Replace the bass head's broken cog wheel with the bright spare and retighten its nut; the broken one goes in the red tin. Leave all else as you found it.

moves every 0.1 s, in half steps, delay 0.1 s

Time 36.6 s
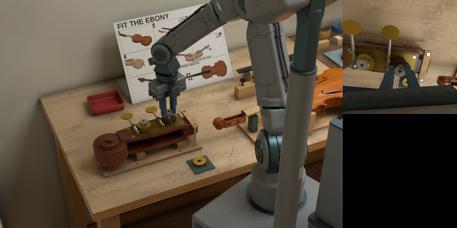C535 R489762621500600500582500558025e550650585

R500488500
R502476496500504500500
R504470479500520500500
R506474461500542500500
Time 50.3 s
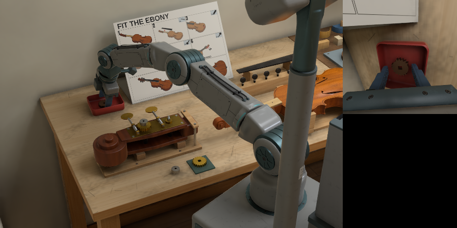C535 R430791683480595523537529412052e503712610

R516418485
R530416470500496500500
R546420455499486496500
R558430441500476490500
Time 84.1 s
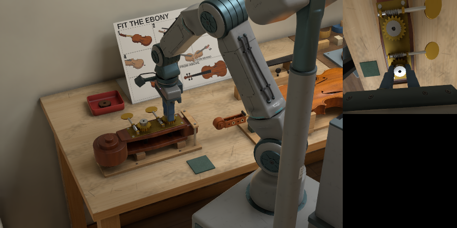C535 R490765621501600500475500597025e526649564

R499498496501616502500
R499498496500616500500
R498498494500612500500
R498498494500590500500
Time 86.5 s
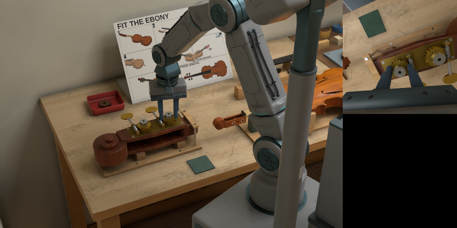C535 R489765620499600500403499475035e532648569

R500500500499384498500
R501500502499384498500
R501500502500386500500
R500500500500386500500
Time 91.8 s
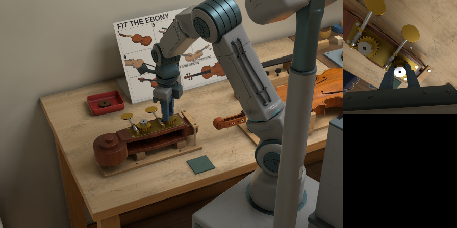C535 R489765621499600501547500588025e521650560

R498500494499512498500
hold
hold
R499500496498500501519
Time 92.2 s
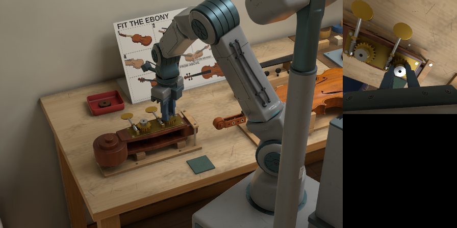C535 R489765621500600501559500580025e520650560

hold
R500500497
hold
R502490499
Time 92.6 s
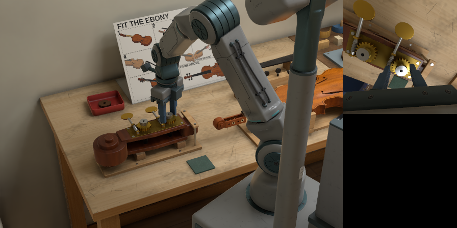C535 R489765620499600500559500580044e520650559

R502470499
R503446500500500500526
R501428502
R500418500
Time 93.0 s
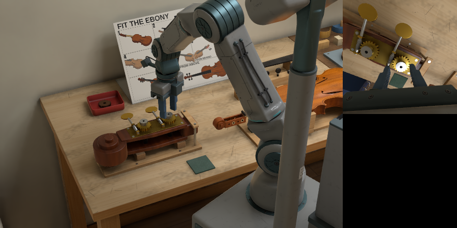C535 R489757620499600500559500580065e526646556

R502416499
R502428499
R501446502
R498468501
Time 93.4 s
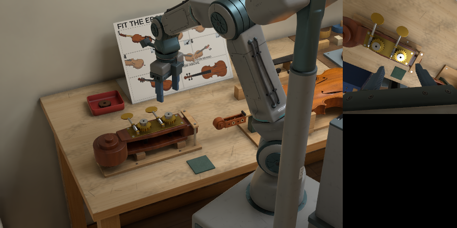C535 R489741620499600500559500580070e533643553

hold
hold
hold
R500500500
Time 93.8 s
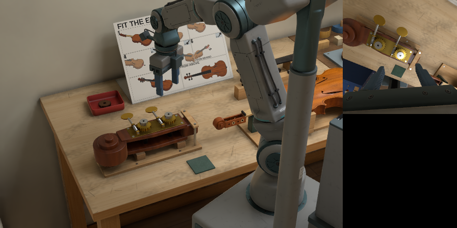C535 R489738620499600500559500581070e534643553

hold
hold
hold
hold
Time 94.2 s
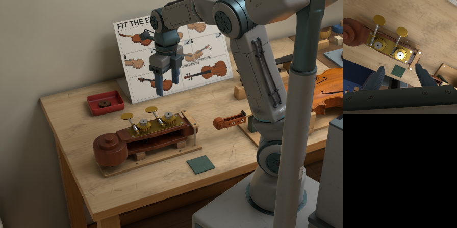C535 R489738620499600500559500581070e534643553

hold
hold
hold
hold
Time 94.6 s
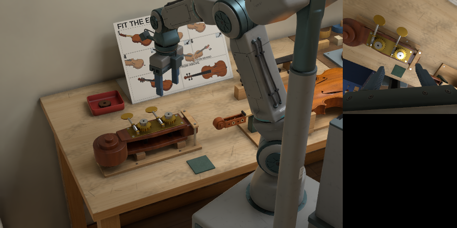C535 R489738620499600500559500581070e534643553

done
